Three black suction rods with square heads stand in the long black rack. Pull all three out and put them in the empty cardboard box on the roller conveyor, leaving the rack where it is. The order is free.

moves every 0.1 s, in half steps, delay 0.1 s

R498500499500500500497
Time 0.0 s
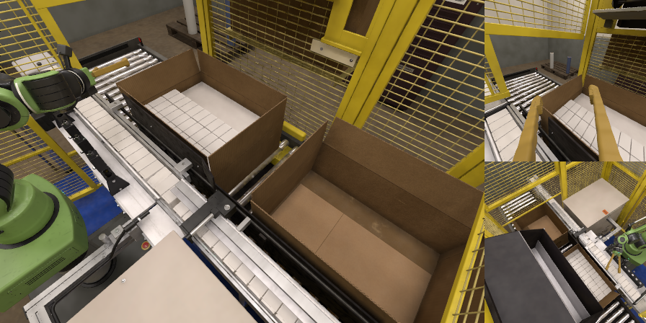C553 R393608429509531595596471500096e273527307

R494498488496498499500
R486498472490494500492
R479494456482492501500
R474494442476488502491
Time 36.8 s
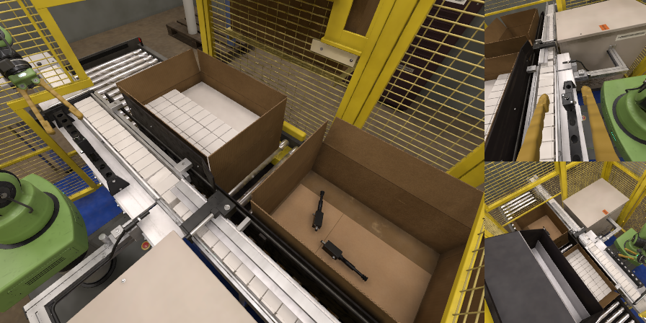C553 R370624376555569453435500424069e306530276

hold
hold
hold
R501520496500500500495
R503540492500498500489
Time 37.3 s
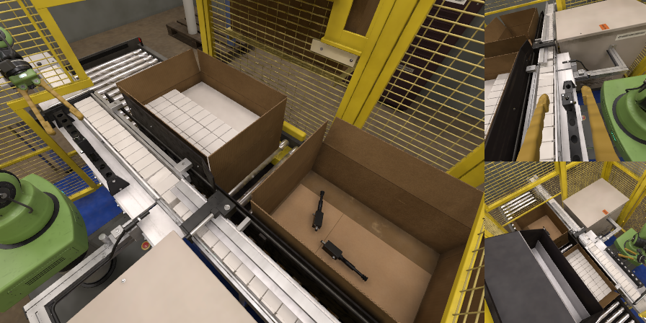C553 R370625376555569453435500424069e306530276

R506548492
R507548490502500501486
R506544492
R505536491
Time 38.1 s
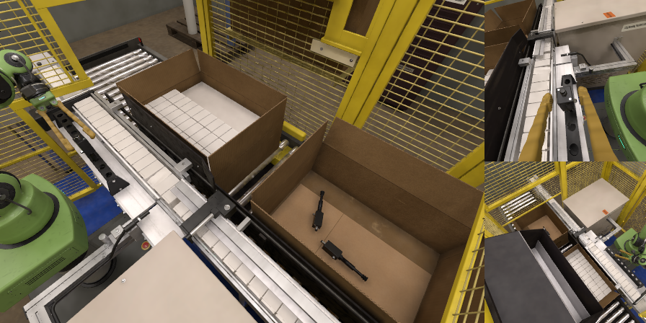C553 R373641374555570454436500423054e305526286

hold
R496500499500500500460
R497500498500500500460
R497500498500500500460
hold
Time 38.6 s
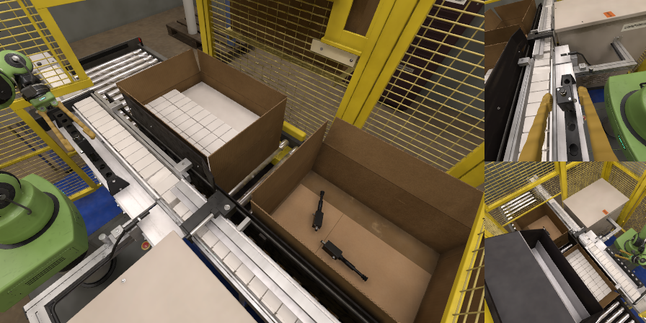C553 R373641373555570454436500423054e305526287

R498500499500500500460
R498500499500500500460
hold
hold
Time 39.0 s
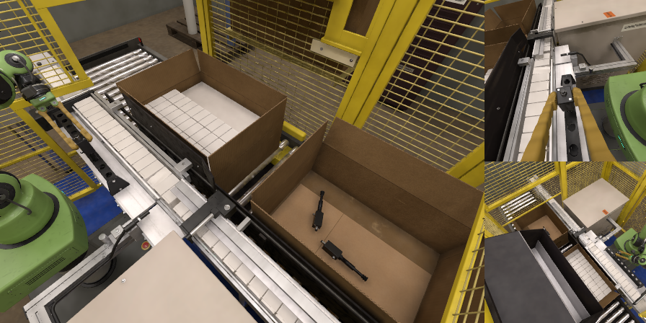C553 R373641373555570454436500423030e305526287

hold
hold
hold
hold
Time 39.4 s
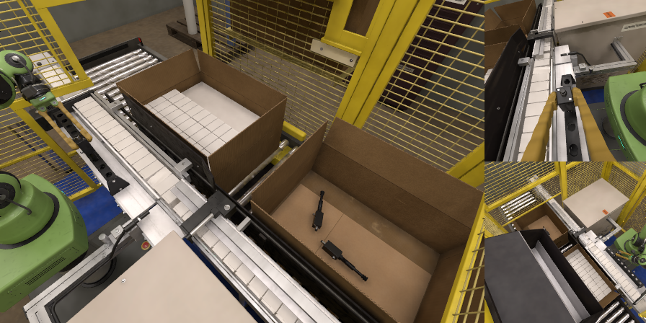C553 R373641373555570454436500423029e305526287

R497490498
R497478498
R497466498
R497458500
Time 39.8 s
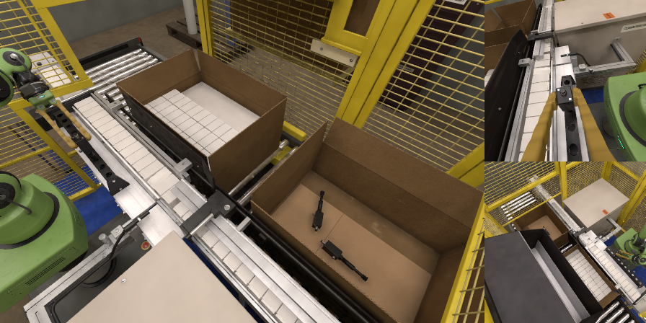C553 R373639373555570454436500423029e305527284

R498460499
R498468499
R498482499
hold
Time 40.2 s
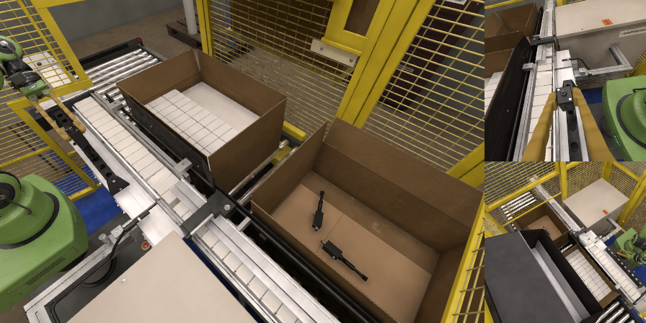C553 R373631373555570454436500423029e303529278

R496498499
hold
R497496498
R497478498
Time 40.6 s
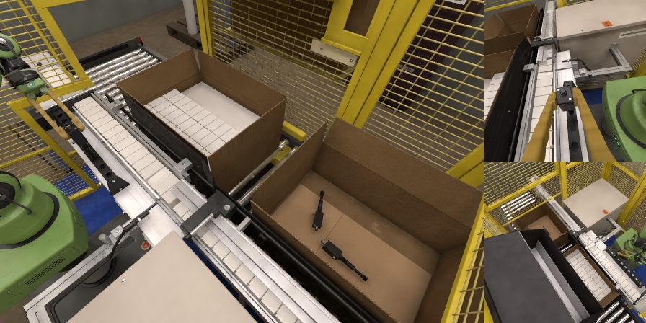C553 R373630373555570454436500423029e303530277

R500456500
R512436507502504497500
R531426516505508494500
R550430526510512490500
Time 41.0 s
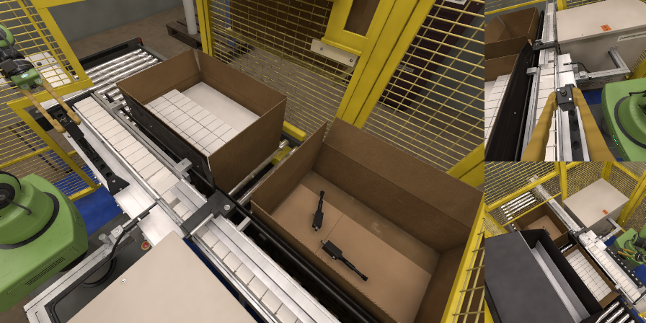C553 R375621374555570454435501424029e301532274

R569440535514516485500
R579448538515518484500
R586452536517520485500
R588458533518520483500
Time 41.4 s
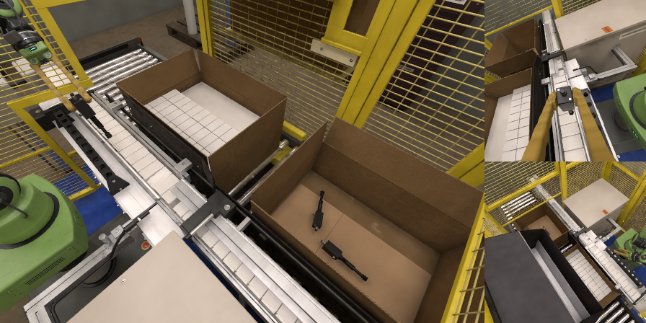C553 R389607381554570454426513434029e297528284

R593462534519518482500
R595468530519518482500
R596472526519518482500
R600478521519518482500
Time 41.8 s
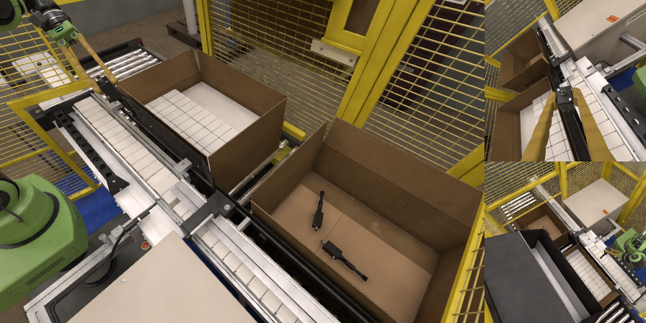C553 R410598388555571455419530449029e297523299

R602484515521518483500
R603492511522516481500
R604498506522516481500
R604504499522514484500
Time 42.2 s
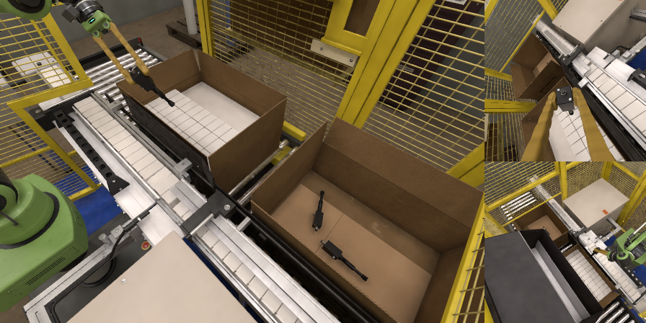C553 R433594392557571457418546467029e302520313

R605508495522514484500
R603514488522514484500
R602518485522512484500
R601522480522512484500
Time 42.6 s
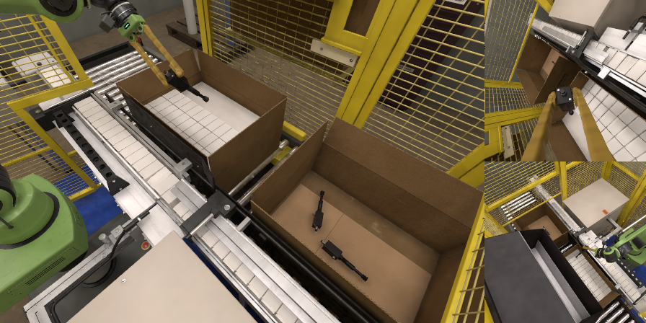C553 R457596391559571462420559486029e310518324

R600526476524512485500
R596528473523512487500
R596530470521510489500
R596530468521510489500
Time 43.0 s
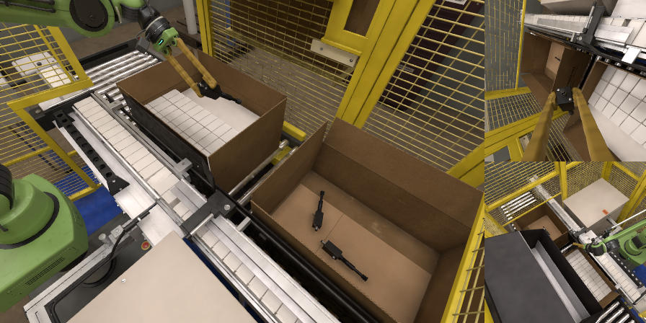C553 R479601386563571468426567504029e320518331

R594532464523512490500
R590534461523512490500
R590534461522512491500
R590536458523512493500
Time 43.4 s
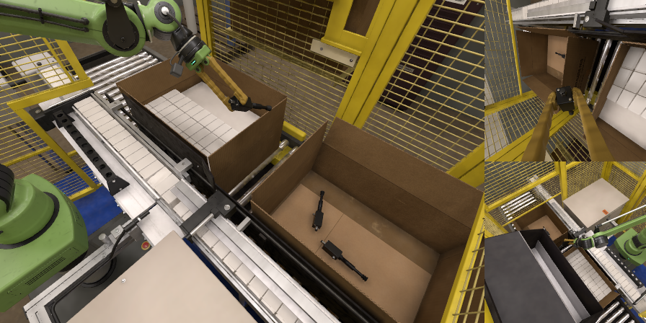C553 R501608378565571474432570522029e332519336

R591538457523512493500
R585536455522512494500
R584538453524514495500
R585540452524516498500
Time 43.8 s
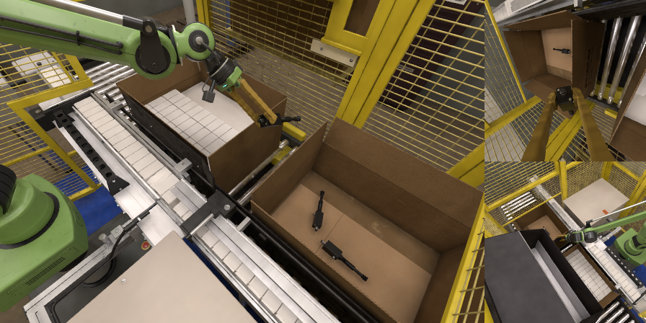C553 R521616369566572480438568540029e347523339

R582542452523516500500
R579544453524516501500
R579548453526516502500
R577552453526516505500
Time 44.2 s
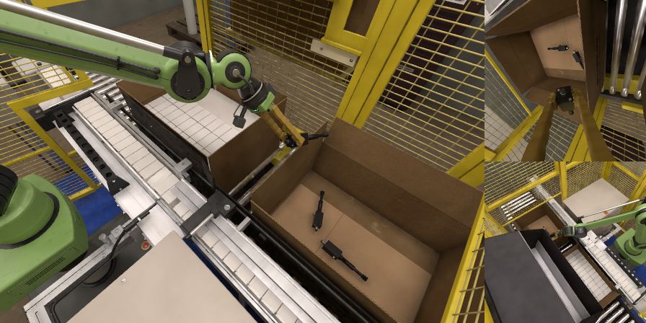C553 R540626358564576486444558559029e365529338

R574554453527518508500
R571556456526518512500
R569560460526518515500
R566564460525520517500
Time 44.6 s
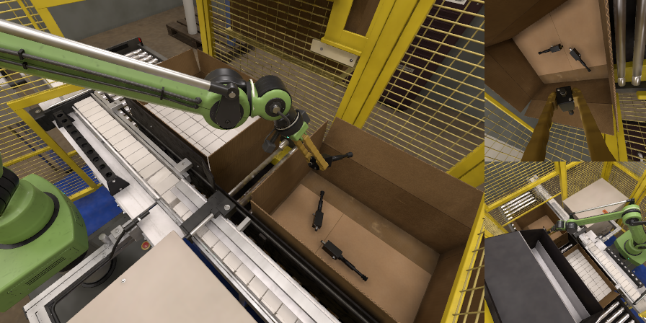C553 R557638348557582494450541577029e384539336

R563566460522520517500
R560570465519520517500
R554572469517520518500
R550574471514520518500
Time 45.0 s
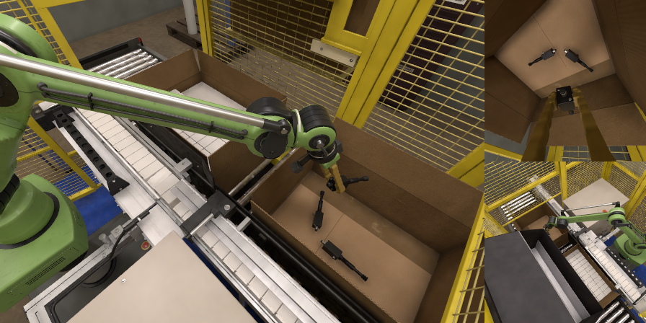C553 R571653340544590501459520589029e404555332

R546578473512518517500
R541584476509516515500
R535584477507514513500
R529586482506512512500
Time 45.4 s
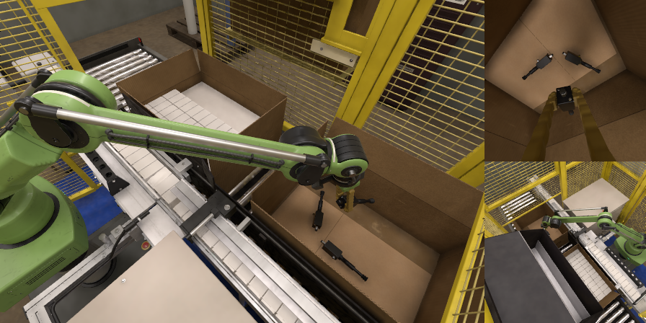C553 R582671334532595504470506595029e421577329

R524588485503510510500
R517586491502508507500
R512580491501506506500
R505570494500504503500
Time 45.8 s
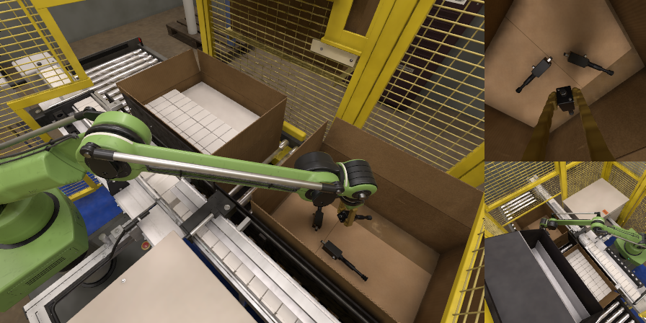C553 R588690331524597504478501598029e432597327

R500560497
R495550496
R488540496
R485530496500500503500
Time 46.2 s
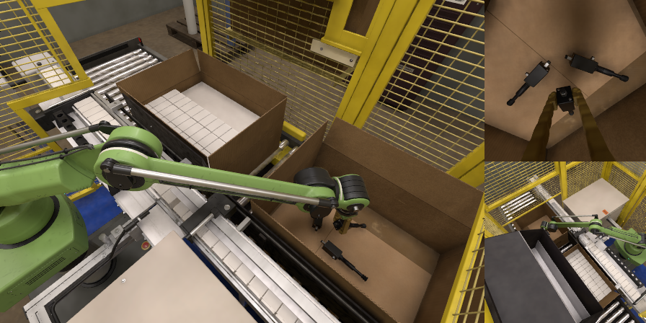C553 R588705330523597504480501598029e435605327

R488524496
R492516497500500503519
hold
R500502500
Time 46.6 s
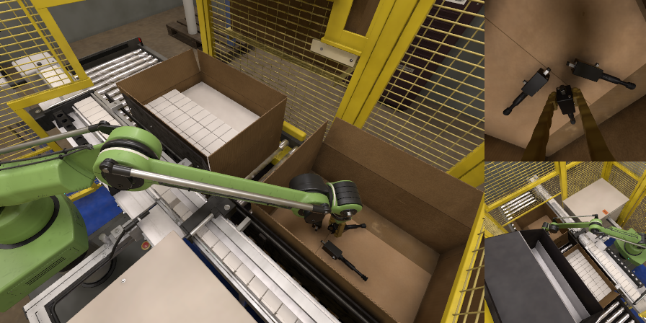C553 R586710329523597504480500598030e434605327

hold
hold
hold
hold
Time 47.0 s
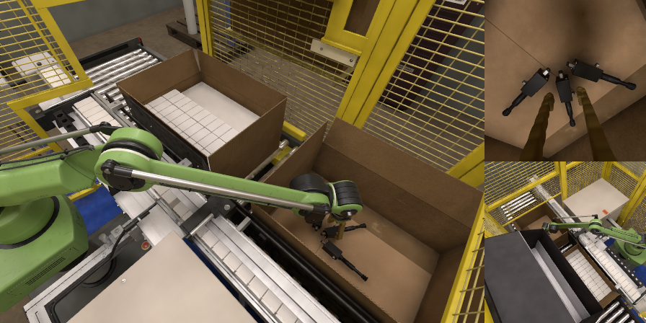C553 R586710330522597504480500598048e435606327

hold
hold
hold
hold
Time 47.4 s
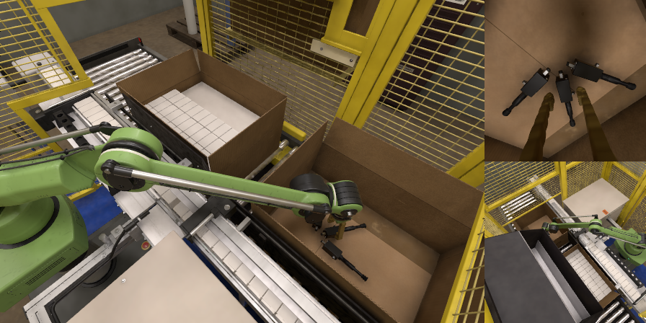C553 R586710330522597504480500598048e435606327

R500502497
hold
hold
hold
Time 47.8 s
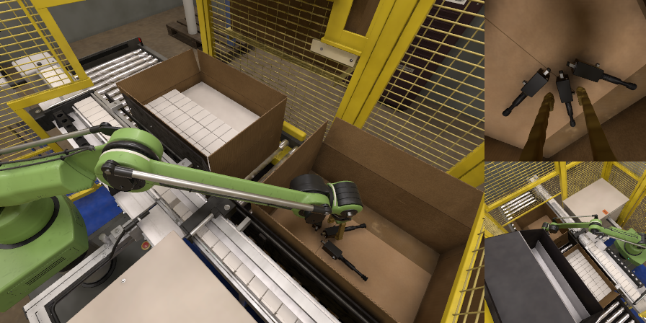C553 R586711329522597504480500598048e435606327

R498478499
R498452499
R497430500
R497418500500500497504
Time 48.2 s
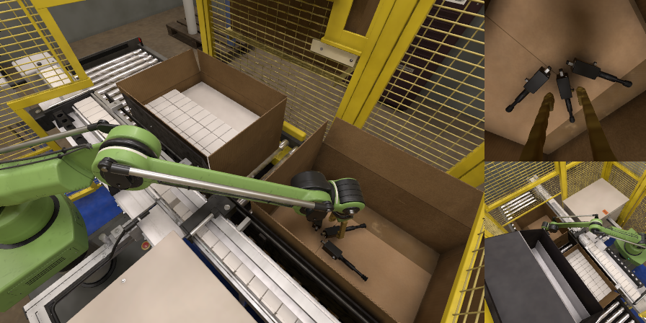C553 R586705329522597504480500598048e434603327

R494404498501500496500
R492396497502500494508
R491394498500500493500
R487392500502500491507
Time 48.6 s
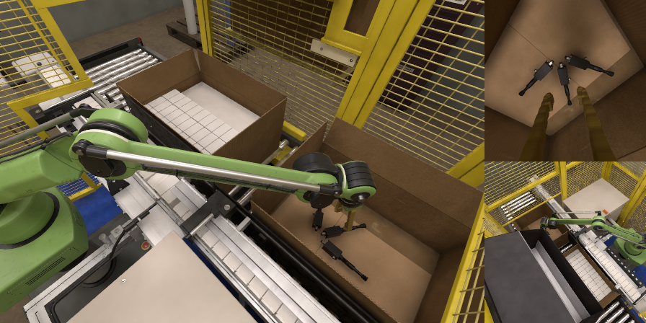C553 R585684329524597505480500598053e429591327

R486394499503500490500
R482394497501500488505
R478396499501500486500
R474394498501500483504
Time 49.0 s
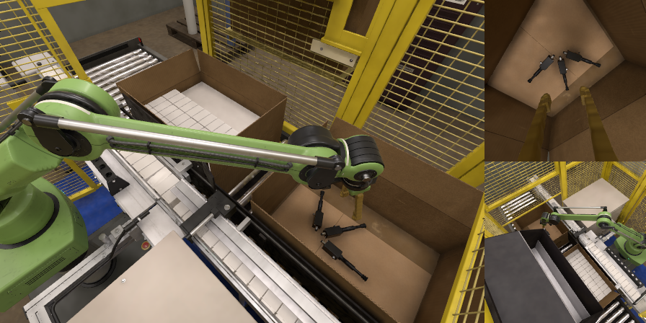C553 R582660330531595506480501598064e420574326

R470400497500500480500
R468412498501500478500
R467430497503502477500
R467448497501502478500
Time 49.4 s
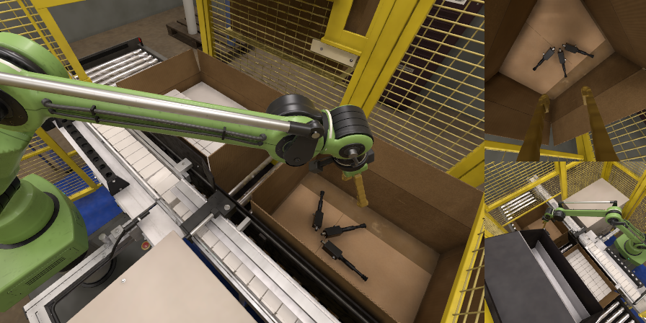C553 R576638330545589506480503598068e405555326

R474466498501500483500
R481482498500500487500
R491494498
hold
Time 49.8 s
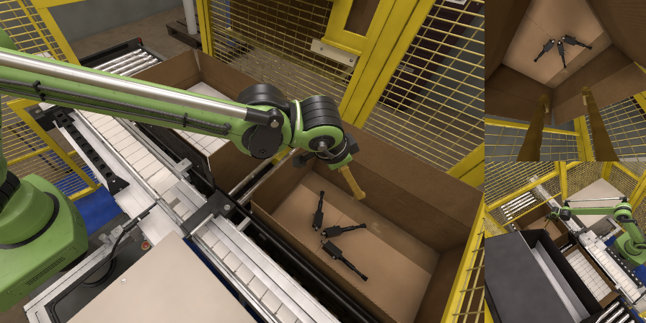C553 R570630329557582506482506598068e393545326

hold
hold
hold
hold
